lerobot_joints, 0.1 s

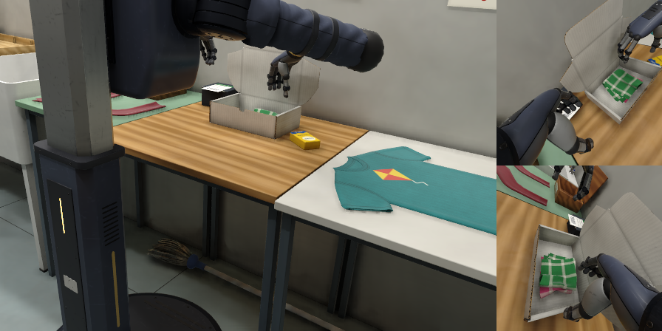R joints 73 38 -77 93 80 -56 -6, 577 -80 139, 1 0 -100, 53 85 0, 80, tips 15 -1 125, 21 94 126, 4 94 125, -13 94 122, -27 96 107. L joints 84 59 -84 102 87 -60 28, 550 214 197, -21 -18 -96, -93 35 14, 66, tips 15 -6 124, 21 -87 125, 4 -87 125, -12 -88 122, -28 -90 109. Torso joints 700. Base. Camera -635 -730 445, 79 48 -39, 54 -84 6
{"right_j1.pos": 72.8, "right_j2.pos": 37.9, "right_j3.pos": -77.2, "right_j4.pos": 92.8, "right_j5.pos": 79.8, "right_j6.pos": -55.7, "right_j7.pos": -5.7, "right_grip.pos": 83, "right_thumb_x.pos": 14.8, "right_thumb_y.pos": -0.8, "right_thumb_z.pos": 124.5, "right_index_x.pos": 20.7, "right_index_y.pos": 93.9, "right_index_z.pos": 125.6, "right_middle_x.pos": 3.7, "right_middle_y.pos": 94.2, "right_middle_z.pos": 125.0, "right_ring_x.pos": -12.7, "right_ring_y.pos": 94.4, "right_ring_z.pos": 121.8, "right_little_x.pos": -27.5, "right_little_y.pos": 95.7, "right_little_z.pos": 106.7, "left_j1.pos": 84.4, "left_j2.pos": 58.6, "left_j3.pos": -83.7, "left_j4.pos": 102.0, "left_j5.pos": 86.8, "left_j6.pos": -60.3, "left_j7.pos": 28.1, "left_grip.pos": 69, "left_thumb_x.pos": 15.2, "left_thumb_y.pos": -5.8, "left_thumb_z.pos": 124.1, "left_index_x.pos": 21.1, "left_index_y.pos": -87.4, "left_index_z.pos": 125.2, "left_middle_x.pos": 3.7, "left_middle_y.pos": -87.2, "left_middle_z.pos": 125.3, "left_ring_x.pos": -12.0, "left_ring_y.pos": -87.7, "left_ring_z.pos": 122.0, "left_little_x.pos": -27.6, "left_little_y.pos": -89.8, "left_little_z.pos": 109.0, "t1.pos": 700.1, "forward.pos": 0.0, "left.pos": 0.0, "turn_left.pos": 0.0}

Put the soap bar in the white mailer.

{"right_j1.pos": 72.6, "right_j2.pos": 41.0, "right_j3.pos": -77.9, "right_j4.pos": 99.8, "right_j5.pos": 66.8, "right_j6.pos": -56.9, "right_j7.pos": 17.0, "right_grip.pos": 83, "right_thumb_x.pos": 15.0, "right_thumb_y.pos": -0.4, "right_thumb_z.pos": 124.3, "right_index_x.pos": 20.7, "right_index_y.pos": 94.0, "right_index_z.pos": 125.6, "right_middle_x.pos": 3.7, "right_middle_y.pos": 94.3, "right_middle_z.pos": 124.9, "right_ring_x.pos": -12.6, "right_ring_y.pos": 94.5, "right_ring_z.pos": 121.8, "right_little_x.pos": -27.5, "right_little_y.pos": 95.8, "right_little_z.pos": 106.4, "left_j1.pos": 84.5, "left_j2.pos": 58.6, "left_j3.pos": -83.7, "left_j4.pos": 102.0, "left_j5.pos": 86.8, "left_j6.pos": -60.3, "left_j7.pos": 28.1, "left_grip.pos": 69, "left_thumb_x.pos": 15.3, "left_thumb_y.pos": -5.9, "left_thumb_z.pos": 124.1, "left_index_x.pos": 21.3, "left_index_y.pos": -87.7, "left_index_z.pos": 124.9, "left_middle_x.pos": 3.7, "left_middle_y.pos": -87.4, "left_middle_z.pos": 125.3, "left_ring_x.pos": -12.0, "left_ring_y.pos": -87.8, "left_ring_z.pos": 122.0, "left_little_x.pos": -27.3, "left_little_y.pos": -89.8, "left_little_z.pos": 108.5, "t1.pos": 699.4, "forward.pos": 0.2, "left.pos": 0.0, "turn_left.pos": 0.0}
